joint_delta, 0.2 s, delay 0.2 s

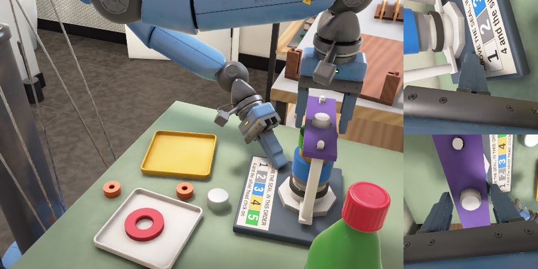R joints -11 48 49 0 -98 -80, 680 -96 1043, 0 0 -100, -100 -3 0, 62. L joints -14 14 58 54 -30 24, 617 -16 876, 61 -57 -54, -39 37 -84, 0. Torso joints 806. Base. Camera 644 -693 1418, -23 78 -58, 96 28 -1

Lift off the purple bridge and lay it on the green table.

R501509481500511504485 L498511472498505496500 B500500500
